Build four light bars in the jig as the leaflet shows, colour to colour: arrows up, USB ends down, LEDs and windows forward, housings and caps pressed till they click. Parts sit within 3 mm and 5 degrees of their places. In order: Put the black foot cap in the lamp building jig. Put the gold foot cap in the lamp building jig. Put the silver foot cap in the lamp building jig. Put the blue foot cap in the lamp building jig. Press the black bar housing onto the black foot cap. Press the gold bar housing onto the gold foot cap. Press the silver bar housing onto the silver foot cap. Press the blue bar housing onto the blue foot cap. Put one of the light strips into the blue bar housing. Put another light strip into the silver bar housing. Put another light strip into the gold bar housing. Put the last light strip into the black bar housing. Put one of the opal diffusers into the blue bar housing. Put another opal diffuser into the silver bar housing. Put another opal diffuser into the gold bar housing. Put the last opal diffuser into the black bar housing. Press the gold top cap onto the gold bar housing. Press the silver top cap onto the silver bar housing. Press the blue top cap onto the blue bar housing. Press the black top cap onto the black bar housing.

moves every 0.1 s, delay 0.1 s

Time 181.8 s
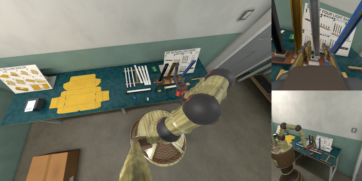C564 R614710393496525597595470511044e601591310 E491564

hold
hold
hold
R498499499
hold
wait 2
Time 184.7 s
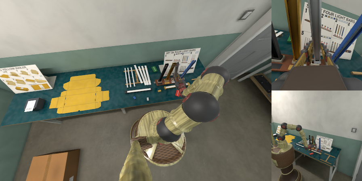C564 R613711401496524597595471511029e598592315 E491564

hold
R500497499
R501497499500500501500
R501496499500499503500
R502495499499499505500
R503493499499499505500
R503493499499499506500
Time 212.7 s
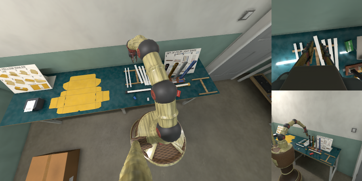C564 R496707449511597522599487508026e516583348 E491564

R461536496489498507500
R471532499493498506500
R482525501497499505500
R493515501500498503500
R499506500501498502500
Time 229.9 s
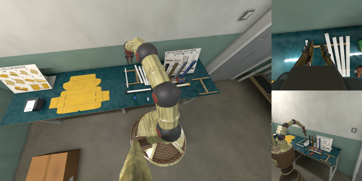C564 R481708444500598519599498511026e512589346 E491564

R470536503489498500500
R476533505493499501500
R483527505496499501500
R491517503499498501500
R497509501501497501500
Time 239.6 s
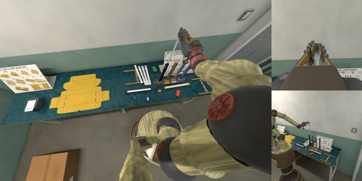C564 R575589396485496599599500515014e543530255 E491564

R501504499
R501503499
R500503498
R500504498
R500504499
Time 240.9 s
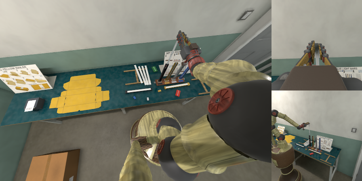C564 R575592396485496599599500515014e544531256 E491564

R501502499
R501506499
R503513501500500501500
R504518502499500501500
R504524503499500501500
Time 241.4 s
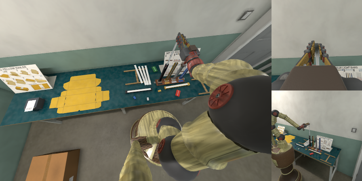C564 R576598397485497599599501515014e546532260 E491564

R504528503499500502500
R504529503499500502500
R504530502498500501500
R503527501
R501524500
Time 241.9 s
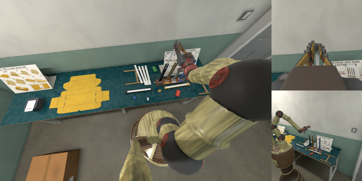C564 R577613399485499599599503515014e552535269 E491564

R500522499
R499521498
R499522497
R499522497
R498525497501501500500
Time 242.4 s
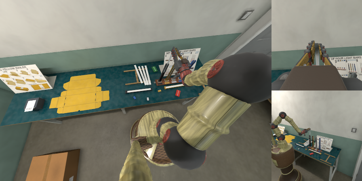C564 R577625398485499599599503515014e557539278 E491564

R498528497501501499500
R498531496501501499500
R498532496501500499500
R498532496501501499500
R498532496501501499500
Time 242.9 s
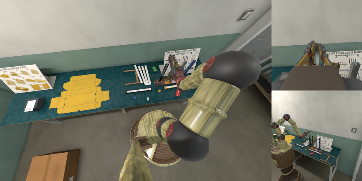C564 R576642397486497599599501514014e564548289 E491564

R498528496501501499500
R498523497
R498516497501499500500
R498509497501498500500
R500503498e503506502
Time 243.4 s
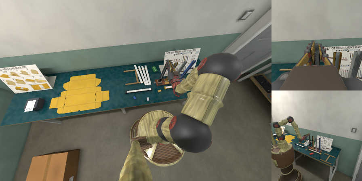C564 R575655396486495599599500514014e569558299 E491564

Re500503499
hold
hold
hold
hold
R499499500
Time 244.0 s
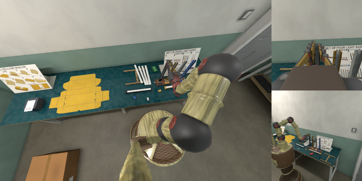C564 R575655396485495599599500515014e570559299 E491564

hold
R499498499
hold
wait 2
R499498499500499500514
hold
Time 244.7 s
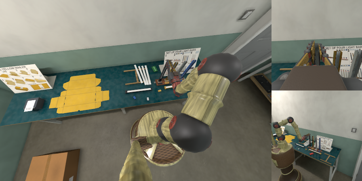C564 R575655396485495599599500515014e569559300 E491564

hold
hold
hold
hold
hold
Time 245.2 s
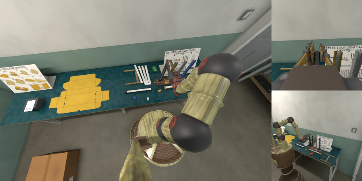C564 R575655396484496599599500516024e570559300 E491564

hold
hold
hold
R500497496500501500500
R502495492
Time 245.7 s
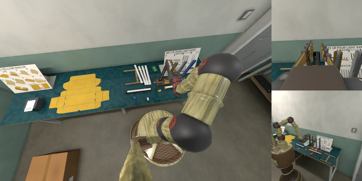C564 R575655396484496599599500516029e570559300 E491564

R504491489500502500500
R508487489500503500500
R517482493500505500500
R528478497500509500500
R542477501498514501500
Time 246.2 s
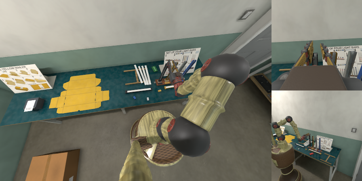C564 R579650392490496599599500510029e568554294 E491564

R553478503497519502500
R561482502495522503500
R564487498494525503500
R564489494492526503500
R562490490490526503500
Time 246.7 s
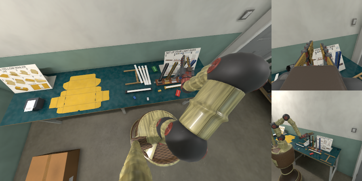C564 R611640393528504596596503472029e563545285 E491564

R558491488486524503500
R550492489483522503500
R537491496480516504500
R521491504478509506500
R503489516478500509500
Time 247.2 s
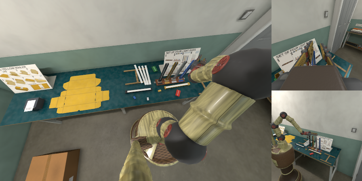C564 R637637389557528577581496441029e559537280 E491564

R486487526479493511500
R472482535481487513500
R463481539484484515500
R460482538484483515500
R461485534483484515500
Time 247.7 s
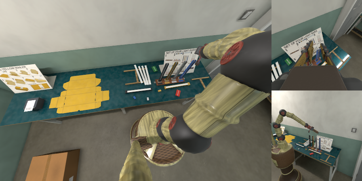C564 R629630404537565566590494456029e559529281 E491564

R467493527481487513500
R476506518479490511500
R485523507477493507500
R493536498477495504500
R497542491481497503500
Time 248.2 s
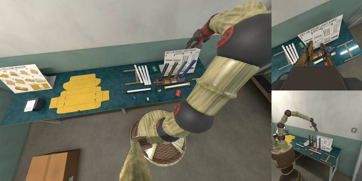C564 R614631416508591541597502477029e565533298 E491564

R498539488486498502500
R498528489491498500500
R498516492495499500500
R499506495
hold
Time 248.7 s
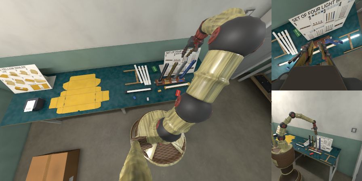C564 R612649412504598519598500481029e569540310 E491564

hold
hold
R494502502500499500500
R489507505500498500500
R481514509500496499500
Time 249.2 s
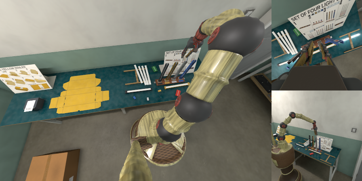C564 R612650412503598518598500481029e569541311 E491564

R473520513500495499500
R465527517500494500500
R459531520500493500500
R457534520499493500500
R456534518498494501500
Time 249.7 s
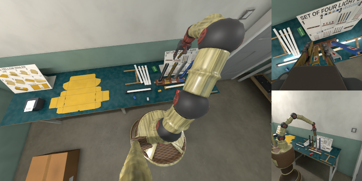C564 R597663421502598518600499491029e566546320 E491564

R455533518498495501500
R455531519497495501500
R455529521496496500500
R455528523496497500500
R456528525496497500500
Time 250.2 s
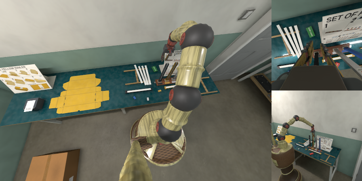C564 R574681432501599511600499500029e558558335 E491564

R458529526496497500500
R461532526497497500500
R464535525498497500500
R466539523500497501500
R467542520501496501500
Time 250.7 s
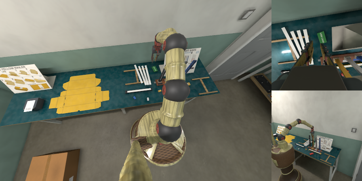C564 R552699446501600503600499506029e549578351 E491564

R470542517501496500500
R473541515501497500500
R479536511501498501500
R486528508502498501500
R493516504502498501500
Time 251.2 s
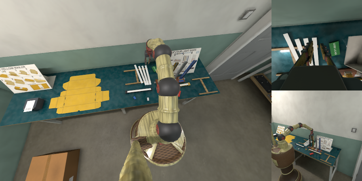C564 R537722455501600502599499512029e541600361 E491564

R498508500501497500500
R500502499
hold
hold
hold
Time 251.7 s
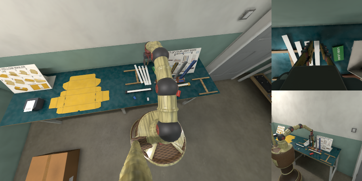C564 R535727456500600504599499515029e540605362 E491564

hold
hold
R502497498
hold
hold
R500498499
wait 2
R500500499
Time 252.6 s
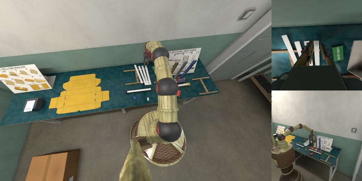C564 R535727456500600504599499515029e540604362 E491564

R500503499
R500508499500500501500
R499511500
R500513499
R500512499501500500500
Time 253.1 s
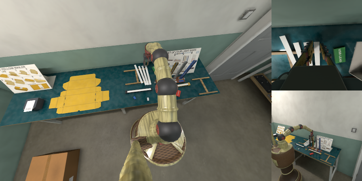C564 R535732457499600503599500515029e540609363 E491564

R500510499
R500505499
hold
hold
R501498498500500500486
hold
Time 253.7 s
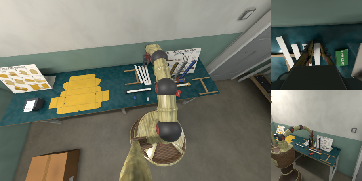C564 R535736457500600504599500515028e540611364 E491564

R500499499
hold
hold
hold
hold
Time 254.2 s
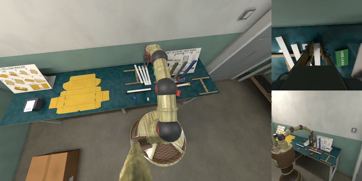C564 R535736457500600504599500515024e540611364 E491564

hold
hold
hold
R501494499
R500489498
R499480495
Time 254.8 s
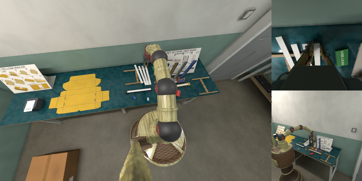C564 R535735457500600504599500515023e540610363 E491564

R498472491500499499500
R498462486501499497500
R500455483503499495500
R507451486507500493500
R514450492511502491500
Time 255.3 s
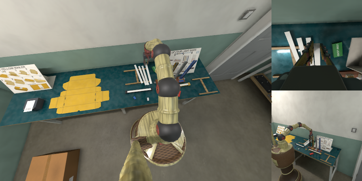C564 R534720452503600507599495516023e538593357 E491564

R518449502516504490500
R518448510520505491500
R513444512522506496500
R508440511524505501500
R503437506524504505500
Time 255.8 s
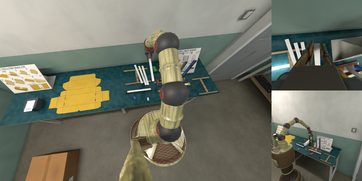C564 R542693454518591537598479505023e538568342 E491564

R499436500522503509500
R497436495520502513500
R499437491518501514500
R504439487517500514500
R508439485516500514500
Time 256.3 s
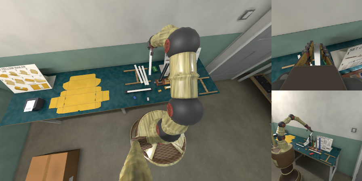C564 R542660454507571570600497493023e542551318 E491564

R513440483515500513500
R518441483515500511500
R523444484514500509500
R528445484514500508500
R532447483514500506500
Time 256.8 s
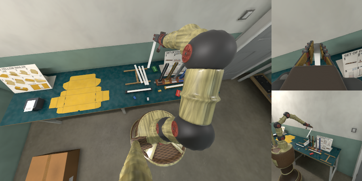C564 R549628447493548587598520496023e548540297 E491564

R535448482513500505500
R537450481513500504500
R538452481513500503500
R540455481513500501500
R542456480512500500500
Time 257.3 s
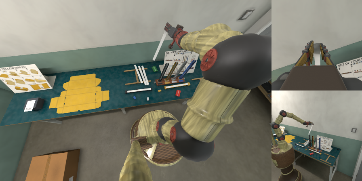C564 R567602437489525596595530503023e551533282 E491564

R543457479512500498500
R544459477512499497500
R544462475512498495500
R545466473511497492500
R547471472510497490500
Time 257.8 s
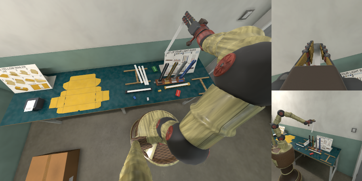C564 R590580426487504599596524512023e554531274 E491564

R549477472509497489500
R551485475507498490500
R554492479505501493500
R557501484503504496500
R556509486501505497500
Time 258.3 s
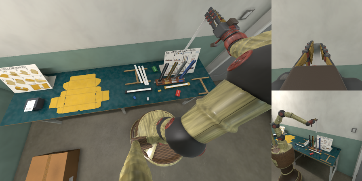C564 R617570412482493598598505518023e562532276 E491564

R548519488499503498500
R538526488498502498500
R524528491499500498500
R512525493499498498500
R503518496499499499500
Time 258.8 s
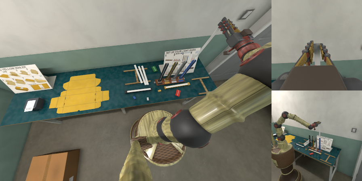C564 R640581406486494599599501515023e575537281 E491564

R499511497499502499500
Re497510499
hold
hold
hold
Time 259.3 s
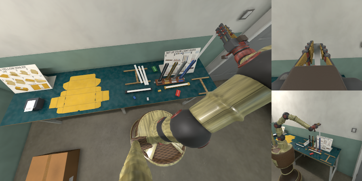C564 R641587405486496599599500514023e577539282 E491564

hold
hold
R497498498
R496498498
hold
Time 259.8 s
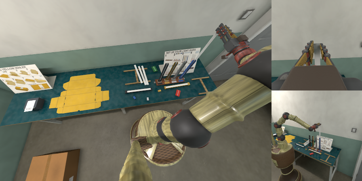C564 R641587405486496599599500514023e577539281 E491564

hold
hold
R499499499
R499501500
R499503500
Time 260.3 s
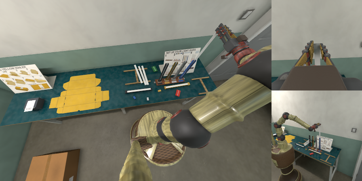C564 R641587405486496599599500514023e577539282 E491564

R499503499
R499502498
R499501498
R499500498
R499499496
